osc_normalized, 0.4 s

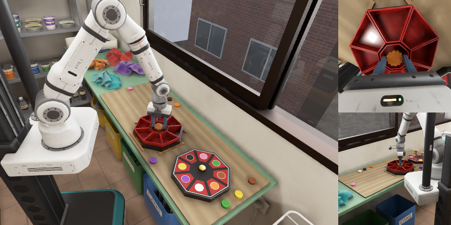R 473 130 889, 0 0 -100, 95 -31 0, 48. Base. Camera 397 -691 1601, 12 79 -61, 99 -10 6

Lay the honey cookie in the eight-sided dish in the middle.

[0.001, 0.000, -0.137, 0.000, 0.000, 0.000, 0.16, 0.000, 0.000, 0.000]
